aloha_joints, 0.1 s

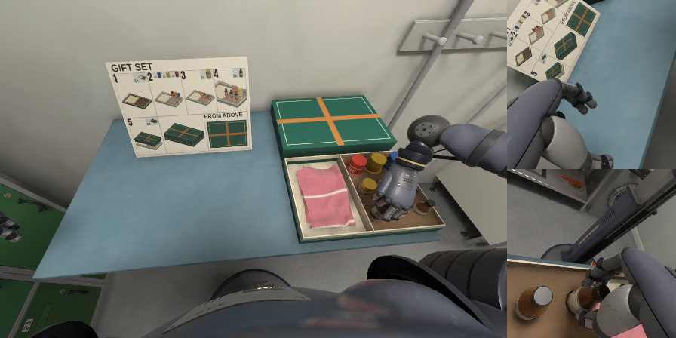R joints 99 92 -117 114 114 -95 -125, 264 -406 65, -1 1 -100, -82 57 1, 26, tips 15 26 124, 24 66 125, 7 67 125, -10 42 56, -22 42 51. L joints 93 125 -83 125 121 -73 -47, 268 440 205, 0 0 -100, -70 71 0, 65, tips 15 -7 125, 24 -87 126, 6 -87 125, -10 -40 66, -21 -39 59. Torso joints 736. Base. Head -10 55. Camera 121 -13 556, 57 -10 -82, -17 -98 0
[1.621, 2.174, -1.441, 2.182, 2.105, -1.268, -0.813, 0.68, 0.015, -0.007, 0.125, 0.024, -0.087, 0.126, 0.006, -0.087, 0.125, -0.010, -0.040, 0.066, -0.021, -0.039, 0.059, 1.729, 1.602, -2.044, 1.988, 1.989, -1.651, -2.184, 0.27, 0.015, 0.026, 0.124, 0.024, 0.066, 0.125, 0.007, 0.067, 0.125, -0.010, 0.042, 0.056, -0.022, 0.042, 0.051, 0.736, 0.000, 0.000, 0.000, -0.176, 0.960]

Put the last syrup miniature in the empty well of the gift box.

[1.621, 2.174, -1.441, 2.181, 2.105, -1.268, -0.813, 0.69, 0.015, -0.007, 0.125, 0.024, -0.087, 0.126, 0.006, -0.087, 0.125, -0.010, -0.041, 0.066, -0.021, -0.039, 0.059, 1.704, 1.590, -2.059, 1.977, 1.978, -1.616, -2.200, 0.11, 0.016, 0.046, 0.118, 0.022, 0.056, 0.122, 0.006, 0.056, 0.121, -0.010, 0.042, 0.056, -0.021, 0.042, 0.051, 0.736, 0.000, 0.000, 0.000, -0.176, 0.960]
